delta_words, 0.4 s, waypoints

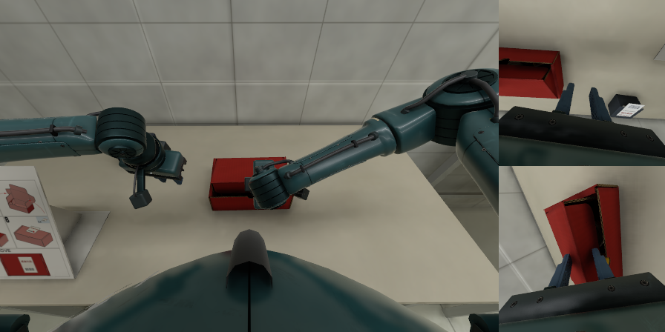R 31 451 346, -2 76 65, 1 65 -76, 39. L -194 386 306, -1 94 33, -99 -6 13, 30. Base. Head 0 48. Camera 569, 0 74 67, 100 0 0

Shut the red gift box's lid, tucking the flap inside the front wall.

R down 2 near 7 tipnear 8 open 28 L right 0 B500500500
